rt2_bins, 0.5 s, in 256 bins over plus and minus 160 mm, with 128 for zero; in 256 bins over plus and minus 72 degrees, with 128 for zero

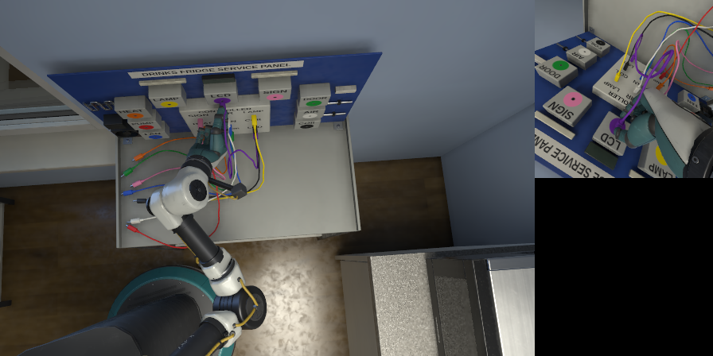R 515 -496 333, 88 -47 9, 4 -12 -99, 10, tips 16 29 124, 15 65 126, 6 43 74, -10 41 66, -21 39 59. Base. Camera 185 -498 1270, 17 -5 -98, -30 -95 0

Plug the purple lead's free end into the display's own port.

0 128 128 128 128 128 128 255 127 134 128 128 124 128 128 128 128 128 128 128 128 128 128 128 128 128
